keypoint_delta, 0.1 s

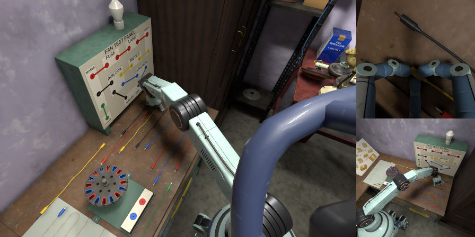R -70 849 792, 15 94 32, -41 35 -84, 12, tips 0 -17 131, 11 5 132, -11 6 132. Base. Camera 852, 4 77 63, 100 -5 0

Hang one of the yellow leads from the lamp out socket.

R500492500495504490505496510t500502500i495498497m504499498 B500500500
